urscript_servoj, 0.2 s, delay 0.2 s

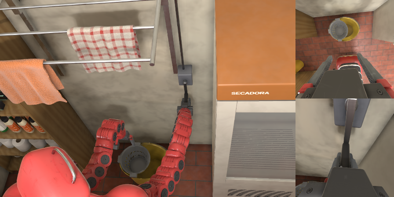R joints -6 13 15 12 42 -12 -24, 829 -302 882, 87 0 -50, 0 -100 1, 22. L joints 21 12 -29 14 -45 -35 8, 592 33 799, 0 0 -100, 0 -100 0, 80. Torso joints 718. Camera -85 -419 2384, 52 19 -84, 9 -98 -16
servoj([-0.1020, 0.2320, 0.2594, 0.2135, 0.7408, -0.2017, -0.4202]) # right
rq_move(185) # right
servoj([0.3718, 0.2099, -0.5048, 0.2420, -0.7832, -0.6044, 0.1472]) # left
rq_move(0) # left
set_torso([0.718])

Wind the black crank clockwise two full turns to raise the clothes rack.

servoj([-0.1170, 0.2266, 0.2680, 0.2183, 0.7306, -0.2019, -0.3940]) # right
rq_move(57) # right
servoj([0.3732, 0.2109, -0.5037, 0.2400, -0.7787, -0.6033, 0.1501]) # left
